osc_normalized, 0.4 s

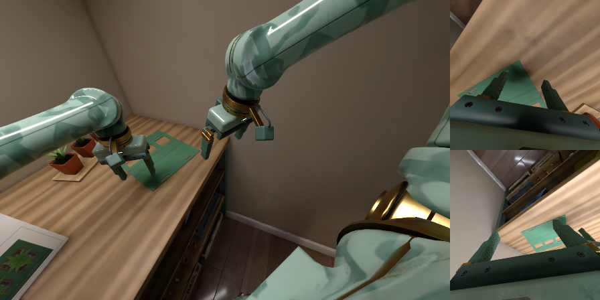R 424 -211 185, 30 9 -95, -18 98 3, 110. L 559 11 78, -1 0 -100, 35 94 0, 72. Base. Camera 171 -47 436, 62 -41 -67, -56 -83 0

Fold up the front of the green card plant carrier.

[-0.008, -0.004, -0.214, 0.000, 0.000, 0.000, -1.00, -0.005, -0.003, -0.207, 0.000, 0.000, 0.000, -0.31, 0.000, 0.000, 0.000]
